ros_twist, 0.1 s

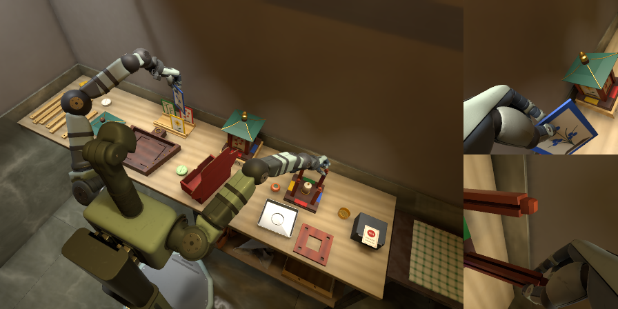R 676 -525 167, 4 -68 -74, 100 1 4, 7, tips 13 25 105, 13 52 106, 6 37 60, -8 34 53. L 584 180 431, -6 -21 -98, -93 37 -3, 0, tips 13 -33 104, 14 -46 105, 6 -36 59, -8 -34 53. Base. Camera -171 -428 1204, 56 25 -79, 44 -90 3

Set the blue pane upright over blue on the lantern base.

right_twist: {linear: {x: 0.009, y: -0.009, z: -0.019}, angular: {x: 0.00, y: 0.00, z: 0.00}}
right_gripper: {position: 0.000}
right_thumb: {thumb_x: 0.000, thumb_y: 0.000, thumb_z: 0.000}
right_index: {index_x: 0.000, index_y: 0.000, index_z: 0.000}
right_middle: {middle_x: 0.000, middle_y: 0.000, middle_z: 0.000}
right_ring: {ring_x: 0.000, ring_y: 0.000, ring_z: 0.000}
left_twist: {linear: {x: 0.000, y: 0.000, z: 0.000}, angular: {x: 0.00, y: 0.00, z: 0.00}}
left_gripper: {position: 0.000}
left_thumb: {thumb_x: 0.000, thumb_y: 0.000, thumb_z: 0.000}
left_index: {index_x: 0.000, index_y: 0.000, index_z: 0.000}
left_middle: {middle_x: 0.000, middle_y: 0.000, middle_z: 0.000}
left_ring: {ring_x: 0.000, ring_y: 0.000, ring_z: 0.000}
cmd_vel: {linear: {x: 0.000, y: 0.000}, angular: {z: 0.00}}
